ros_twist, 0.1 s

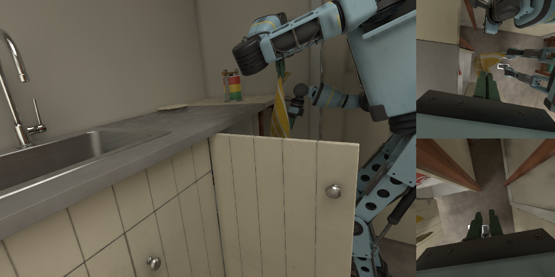R 395 -172 752, 26 3 -97, 9 -100 -1, 17. L 367 22 1041, 0 -20 -98, -100 4 0, 3. Base. Camera 12 1012 1064, 61 -74 -26, -79 -61 -12

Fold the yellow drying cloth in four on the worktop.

right_twist: {linear: {x: 0.000, y: 0.000, z: 0.000}, angular: {x: 0.00, y: 0.00, z: 0.00}}
right_gripper: {position: 0.017}
left_twist: {linear: {x: 0.000, y: 0.000, z: 0.000}, angular: {x: 0.00, y: 0.00, z: 0.00}}
left_gripper: {position: 0.006}
cmd_vel: {linear: {x: -0.019, y: 0.114}, angular: {z: 0.04}}
